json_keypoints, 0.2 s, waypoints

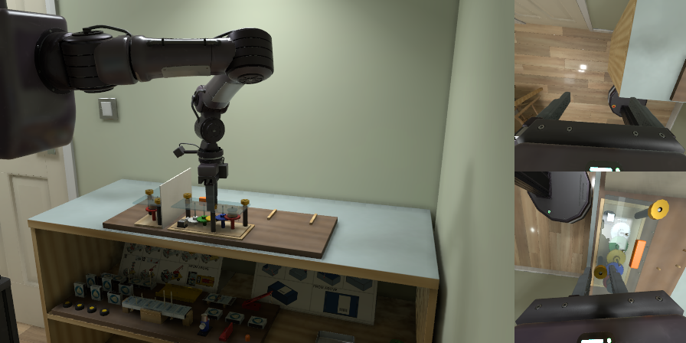R 386 -323 107, 0 -1 -100, 97 22 0, 32. L 480 420 290, 0 0 -100, 0 -100 0, 110. Base. Camera -648 -799 497, 92 31 -25, 32 -95 0
{"right": {"points": [386.6, -321.8, 226.7, 361.2, -328.4, 106.7, 411.7, -316.8, 106.6]}, "left": {"points": [480.7, 420.3, 410.1, 480.5, 355.3, 290.1, 480.5, 485.3, 290.1]}, "base": [0.0, 0.0, 0.000]}

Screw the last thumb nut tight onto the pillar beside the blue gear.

{"right": {"points": [386.7, -321.7, 226.6, 361.4, -328.6, 106.7, 411.8, -316.3, 106.6]}, "left": {"points": [480.7, 420.1, 410.1, 480.5, 355.3, 290.0, 480.5, 485.3, 290.1]}}
